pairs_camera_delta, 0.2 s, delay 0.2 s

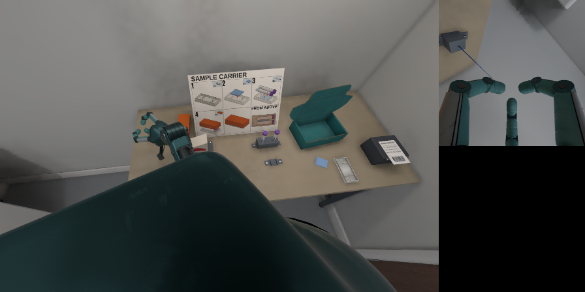R -318 -75 716, -87 -26 43, -33 -34 -88, 26, tips 0 -21 136, 19 11 136, -18 10 136. Base. Head 64 60. Camera 1538, 0 -50 -87

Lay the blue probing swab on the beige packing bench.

position x=-7 y=+2 z=+10 rotation rx=-6.6 ry=-6.1 rz=+15.2 grip=-1 thumb thumb_x=+0 thumb_y=+1 thumb_z=+0 index index_x=+0 index_y=+0 index_z=+0 middle middle_x=+0 middle_y=+0 middle_z=+0 | base forward=+0 left=+0 turn_left=+0.0
